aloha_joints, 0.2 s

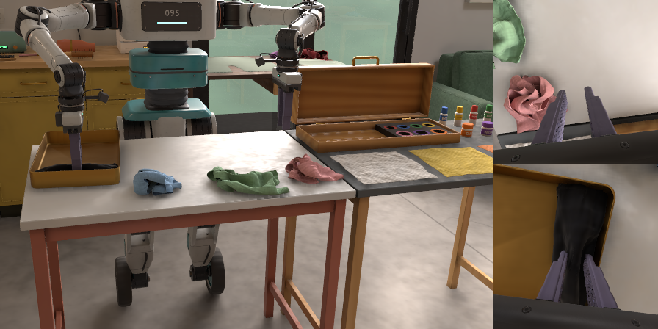R joints 91 43 -113 69 -80 69 -62, 555 -334 47, 0 1 -100, 100 -5 0, 27. L joints 96 47 -102 86 95 -82 -51, 519 286 131, -1 0 -100, -100 -1 1, 30. Torso joints 387. Base. Camera 2111 -300 618, -90 27 -35, 27 96 3
[1.671, 0.821, -1.788, 1.506, 1.652, -1.437, -0.886, 0.23, 1.594, 0.743, -1.979, 1.212, -1.403, 1.206, -1.089, 0.21, 0.387, 0.000, 0.000, 0.000]

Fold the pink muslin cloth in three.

[1.671, 0.821, -1.788, 1.506, 1.652, -1.437, -0.885, 0.23, 1.618, 0.756, -1.974, 1.231, -1.401, 1.230, -1.083, 0.26, 0.387, 0.000, 0.000, 0.000]
